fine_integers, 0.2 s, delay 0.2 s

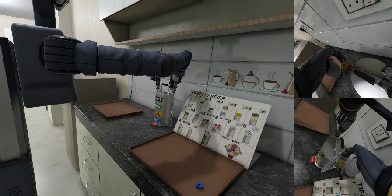R 703 -108 270, 0 0 -100, 48 88 0, 28, tips 15 25 124, 24 68 125, 6 68 125, -10 40 64, -22 40 57. L 706 48 269, 0 0 -100, -65 -76 0, 29, tips 15 -25 124, 24 -69 125, 7 -69 125, -10 -40 66, -22 -39 59. Base. Camera -26 -743 426, 61 76 -23, 78 -62 4
70336,-10760,26954,-7759,-30415,-6,2796,1450,2516,12418,2412,6807,12500,644,6816,12500,-976,4010,6382,-2197,4046,5691,70648,4834,26900,29466,-10882,17,2884,1519,-2476,12425,2355,-6868,12530,675,-6851,12501,-981,-4008,6614,-2153,-3872,5928,0,0,0

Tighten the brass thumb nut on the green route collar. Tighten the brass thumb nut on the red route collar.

70345,-10752,26949,-7889,-30380,-6,772,1450,3017,12417,2413,6417,12501,655,6357,12502,-976,4015,6580,-2097,3941,5932,70671,4814,26875,29106,-11814,8,2408,1484,-2486,12478,2355,-6368,12530,675,-6351,12501,-987,-4011,6546,-2120,-3862,5919,5,0,-4
